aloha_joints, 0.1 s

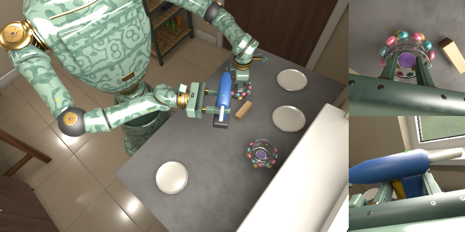R joints 72 6 -94 84 -23 -45 -65, 569 175 1036, 73 69 0, 69 -73 0, 51. L joints 29 45 -22 99 96 -128 -63, 446 364 852, 0 0 -100, 75 -67 0, 34. Torso joints 342. Base. Camera 852 -113 1625, -50 19 -84, 57 81 -16
[0.507, 0.783, -0.390, 1.730, 1.668, -2.230, -1.106, 0.31, 1.258, 0.100, -1.636, 1.470, -0.398, -0.782, -1.136, 0.46, 0.342, 0.000, 0.000, 0.000]

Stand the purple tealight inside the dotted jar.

[0.496, 0.774, -0.387, 1.723, 1.645, -2.213, -1.123, 0.29, 1.259, 0.100, -1.635, 1.472, -0.398, -0.782, -1.136, 0.45, 0.342, 0.000, 0.000, 0.000]
